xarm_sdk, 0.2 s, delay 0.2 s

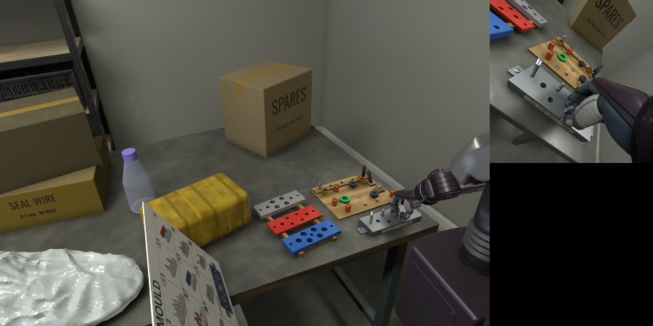R 452 -165 34, 2 3 -100, 99 15 3, 15, tips 13 25 105, 20 52 105, 5 52 105, -8 34 56, -18 33 50. Base. Camera -256 405 741, 84 -14 -52, -20 -98 -7
arm.set_servo_cartesian([451.9, -164.5, 34.5, 178.4, -1.5, 98.8])
arm.set_gripper_position(153)
arm.move_thumb(12.6, 25.2, 105.0)
arm.move_index(19.6, 52.3, 105.3)
arm.move_middle(5.5, 52.4, 105.0)
arm.move_ring(-8.5, 33.5, 55.7)
arm.move_little(-18.0, 32.6, 49.8)
base.move(0.0, 0.0, 0.0)

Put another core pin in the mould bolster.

arm.set_servo_cartesian([461.8, -157.3, 57.5, 178.5, -1.6, 97.8])
arm.set_gripper_position(137)
arm.move_thumb(12.6, 27.9, 104.3)
arm.move_index(19.1, 52.6, 105.3)
arm.move_middle(6.1, 53.3, 105.1)
arm.move_ring(-8.6, 33.9, 54.8)
arm.move_little(-17.9, 32.4, 49.7)
base.move(0.1, 0.0, 0.0)
